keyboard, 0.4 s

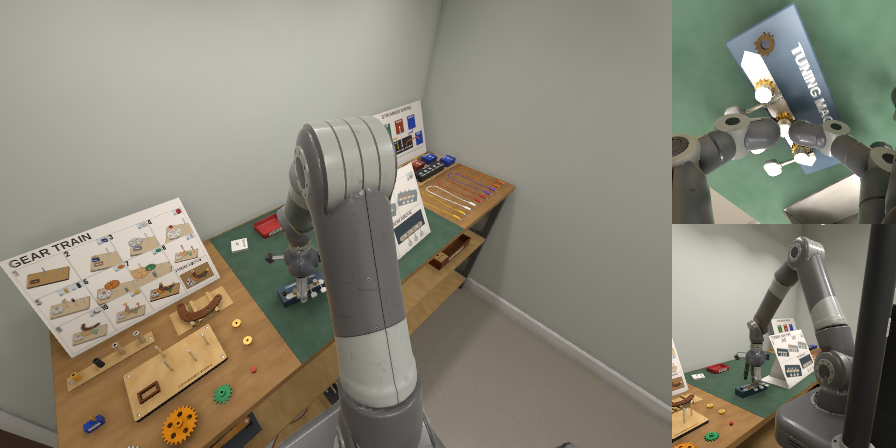R -99 718 537, 0 100 0, -3 0 100, 6, tips 0 -15 157, 30 99 175, 0 14 159, -30 97 175. Base. Camera 766, 0 65 76, 100 0 0

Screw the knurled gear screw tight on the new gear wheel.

> e8 z5 thumb 0 -8 2 index 0 5 -3 middle 0 12 4 ring 0 6 -2
